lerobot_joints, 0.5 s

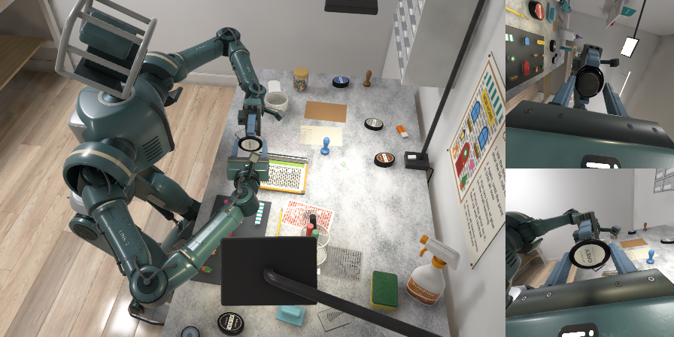R joints 66 48 -67 111 -26 40 -73, 400 2 231, -13 99 -1, 99 13 0, 69. L joints 87 60 -93 124 8 19 -14, 398 21 234, 13 -99 1, -1 1 100, 52. Torso joints 271. Base. Camera 590 -864 1086, -14 67 -73, 98 19 -2
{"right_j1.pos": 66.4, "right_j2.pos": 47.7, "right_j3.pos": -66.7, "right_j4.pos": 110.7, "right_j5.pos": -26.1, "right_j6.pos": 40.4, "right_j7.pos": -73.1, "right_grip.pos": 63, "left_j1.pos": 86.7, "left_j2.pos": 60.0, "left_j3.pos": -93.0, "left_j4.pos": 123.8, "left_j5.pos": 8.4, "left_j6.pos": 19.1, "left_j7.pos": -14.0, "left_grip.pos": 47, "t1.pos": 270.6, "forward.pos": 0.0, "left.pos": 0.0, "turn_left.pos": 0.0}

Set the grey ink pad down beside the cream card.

{"right_j1.pos": 66.3, "right_j2.pos": 47.7, "right_j3.pos": -66.7, "right_j4.pos": 110.7, "right_j5.pos": -26.1, "right_j6.pos": 40.4, "right_j7.pos": -73.2, "right_grip.pos": 56, "left_j1.pos": 86.4, "left_j2.pos": 59.6, "left_j3.pos": -93.0, "left_j4.pos": 123.7, "left_j5.pos": 8.2, "left_j6.pos": 18.8, "left_j7.pos": -14.4, "left_grip.pos": 18, "t1.pos": 270.6, "forward.pos": 0.0, "left.pos": 0.1, "turn_left.pos": 0.0}
